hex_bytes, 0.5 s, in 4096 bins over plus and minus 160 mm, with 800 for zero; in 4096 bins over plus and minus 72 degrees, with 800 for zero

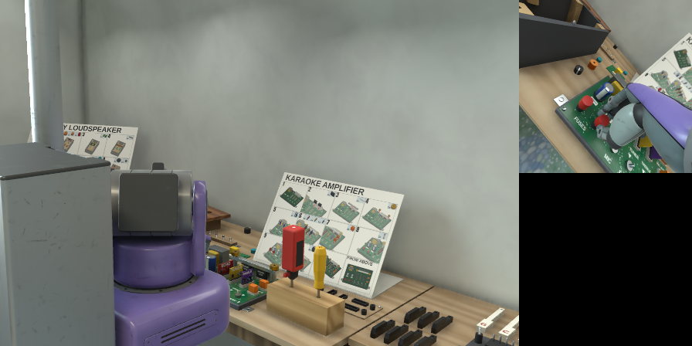R -181 594 1551, -2 100 -1, 47 2 88, 12, tips 13 33 121, 24 60 122, 6 61 123, -8 28 67, -17 30 58. Base. Camera 646, 1 21 98, 100 -3 0

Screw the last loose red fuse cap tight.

7F78087F87FF811E7BFFF81F8067FE8008008008008008008028037DF7FC8057F2800800800
